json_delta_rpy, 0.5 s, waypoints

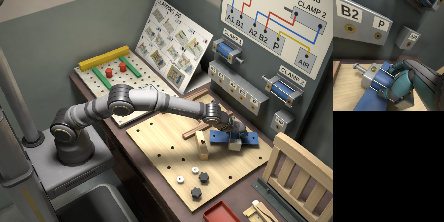R 609 -321 80, 23 25 -94, 73 -69 0, 33, tips 11 16 104, 19 61 105, 4 62 105. Base. Camera -101 -872 1078, 40 58 -71, 82 -57 0

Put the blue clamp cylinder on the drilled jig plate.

{"arm": {"position": {"x": -31.0, "y": 77.2, "z": 37.2}, "rotation": {"roll": -0.3, "pitch": 0.1, "yaw": 7.7}, "grip": 0.23, "thumb": {"thumb_x": 6.0, "thumb_y": 33.0, "thumb_z": -12.0}, "index": {"index_x": -2.0, "index_y": -21.0, "index_z": -7.0}, "middle": {"middle_x": -0.1, "middle_y": -12.1, "middle_z": -4.0}}, "base": {"forward": -0.1, "left": 0.0, "turn_left": 0.0}}
